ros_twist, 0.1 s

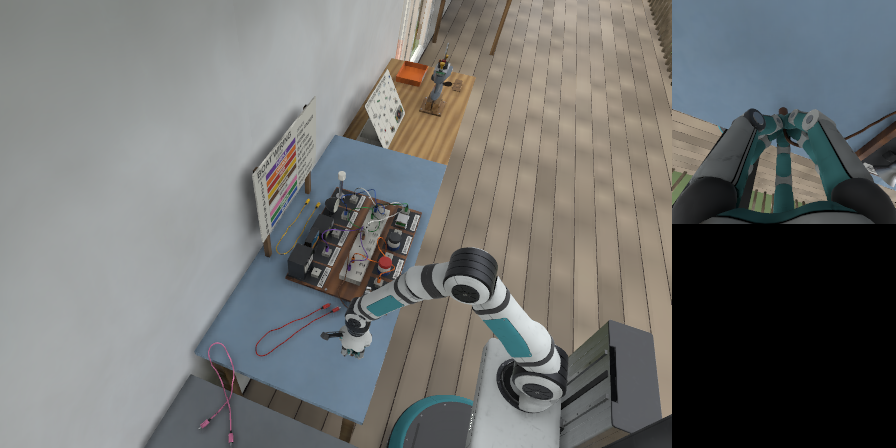R 538 -14 868, 0 0 -100, -42 -91 0, 1, tips 0 -7 144, 8 -2 144, 6 7 145, -6 7 145, -8 -3 144. Base. Camera 417 582 2196, 22 -62 -76, -93 -38 4

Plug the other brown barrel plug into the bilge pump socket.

twist: {linear: {x: 0.002, y: -0.008, z: 0.129}, angular: {x: -0.01, y: -0.17, z: 0.13}}
gripper: {position: 0.028}
thumb: {thumb_x: 0.000, thumb_y: 0.060, thumb_z: -0.064}
index: {index_x: -0.069, index_y: 0.025, index_z: -0.101}
middle: {middle_x: -0.042, middle_y: -0.064, middle_z: -0.098}
ring: {ring_x: 0.045, ring_y: -0.062, ring_z: -0.101}
little: {little_x: 0.070, little_y: 0.021, little_z: -0.098}
cmd_vel: {linear: {x: 0.000, y: 0.000}, angular: {z: 0.00}}
